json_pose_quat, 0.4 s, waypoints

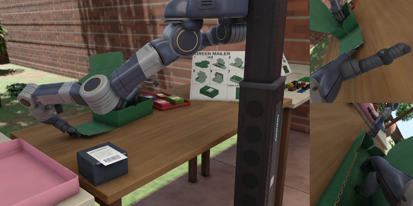R 534 -50 797, 18 -1 -98, 15 99 2, 55, tips 12 13 123, 19 85 125, 4 81 125, -12 82 122, -27 84 109. L 532 366 783, -2 13 -99, -11 99 13, 96, tips 123 -4 33, 26 -140 100, 4 -154 102, -17 -142 101, -38 -122 87. Base. Camera -385 1028 1255, 55 -79 -28, -82 -57 -3
{"right": {"position": [0.534, -0.050, 0.797], "rotation": [0.092, 0.076, 0.993, 0.004], "gripper": 0.055, "thumb": [0.012, 0.013, 0.123], "index": [0.019, 0.085, 0.125], "middle": [0.004, 0.081, 0.125], "ring": [-0.012, 0.082, 0.122], "little": [-0.027, 0.084, 0.109]}, "left": {"position": [0.532, 0.366, 0.783], "rotation": [0.005, 0.057, -0.996, -0.064], "gripper": 0.096, "thumb": [0.123, -0.004, 0.033], "index": [0.026, -0.140, 0.100], "middle": [0.004, -0.154, 0.102], "ring": [-0.017, -0.142, 0.101], "little": [-0.038, -0.122, 0.087]}, "base": [0.000, 0.000, 0.000]}

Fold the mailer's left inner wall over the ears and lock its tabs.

{"right": {"position": [0.531, -0.053, 0.780], "rotation": [0.082, 0.067, 0.994, 0.005], "gripper": 0.054, "thumb": [0.015, 0.013, 0.124], "index": [0.021, 0.084, 0.125]}, "left": {"position": [0.522, 0.351, 0.764], "rotation": [-0.005, 0.110, -0.992, 0.055], "thumb": [0.122, -0.004, 0.033], "index": [0.026, -0.141, 0.100], "middle": [0.004, -0.158, 0.096], "ring": [-0.018, -0.142, 0.100], "little": [-0.038, -0.121, 0.087]}}
